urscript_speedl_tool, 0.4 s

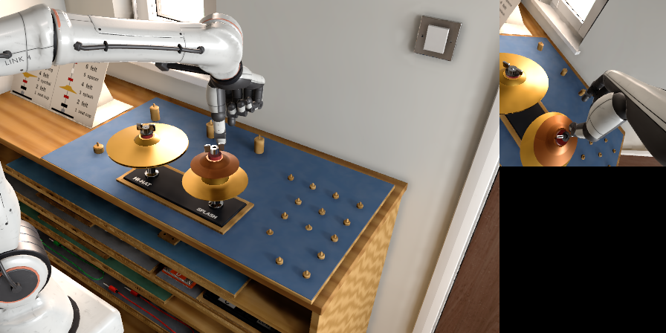R -42 552 932, 1 100 2, 19 -2 98, 41, tips 24 25 177, 21 113 178, 8 61 105, -14 57 94, -30 55 84. Base. Camera 752, 1 58 82, 100 -2 0

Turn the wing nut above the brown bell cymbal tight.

speedl(in_tool([0.020, -0.084, -0.002, 0.00, 0.00, -0.18]), a=5)
rq_move(171)
set_thumb([-0.004, -0.008, 0.000])
set_index([0.000, 0.000, 0.000])
set_middle([0.000, 0.000, 0.000])
set_ring([0.000, 0.000, 0.000])
set_little([0.000, 0.000, 0.000])
set_base([0.000, 0.000, 0.000])
